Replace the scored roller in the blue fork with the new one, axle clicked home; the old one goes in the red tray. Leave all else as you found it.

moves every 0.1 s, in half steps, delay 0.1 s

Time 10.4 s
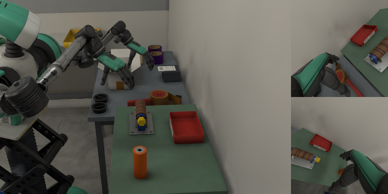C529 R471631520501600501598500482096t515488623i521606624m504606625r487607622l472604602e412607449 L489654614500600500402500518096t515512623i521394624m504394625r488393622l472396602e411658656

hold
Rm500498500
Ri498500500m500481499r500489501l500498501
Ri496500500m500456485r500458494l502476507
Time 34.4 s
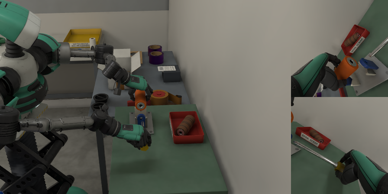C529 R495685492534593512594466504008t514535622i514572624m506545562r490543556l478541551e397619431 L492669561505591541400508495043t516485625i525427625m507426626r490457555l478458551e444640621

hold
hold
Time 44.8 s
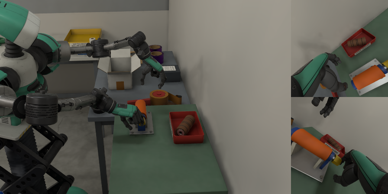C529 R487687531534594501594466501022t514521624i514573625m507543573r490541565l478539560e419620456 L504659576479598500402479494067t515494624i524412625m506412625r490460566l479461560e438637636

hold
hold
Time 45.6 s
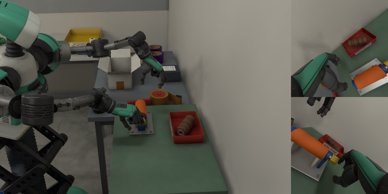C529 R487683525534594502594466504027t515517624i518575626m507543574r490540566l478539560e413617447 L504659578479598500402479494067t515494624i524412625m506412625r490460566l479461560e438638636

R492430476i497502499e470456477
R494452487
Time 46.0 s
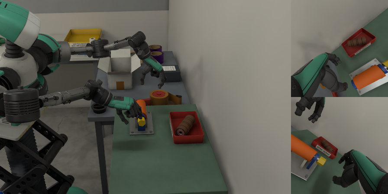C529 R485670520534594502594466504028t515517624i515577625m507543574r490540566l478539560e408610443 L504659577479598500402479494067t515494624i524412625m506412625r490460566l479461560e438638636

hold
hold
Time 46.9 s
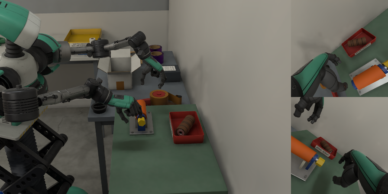C529 R485670520534594502594466504028t515517624i515577625m507543574r490540566l478539560e408610444 L504659577479598500402479494067t515494624i524412625m506412625r490460566l479461560e438638636

hold
hold
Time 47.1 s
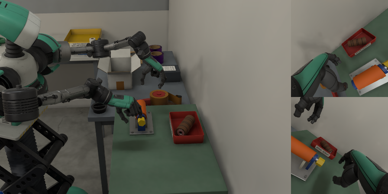C529 R485670520534594502594466504028t515517624i515577625m507543574r490540566l478539560e408610444 L504659577479598500402479494067t515494624i524412625m506412625r490460566l479461560e438638636

hold
hold
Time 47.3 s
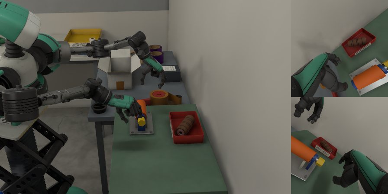C529 R485670520534594502594466504028t515517624i515577625m507543574r490540566l478539560e408610444 L504659577479598500402479494067t515494624i524412625m506412625r490460566l479461560e438638636

hold
hold
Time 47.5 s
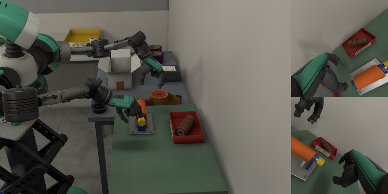C529 R485670520534594502594466504028t515517624i515577625m507543574r490540566l478539560e408610444 L504659577479598500402479494067t515494624i524412625m506412625r490460566l479461560e438638636

done
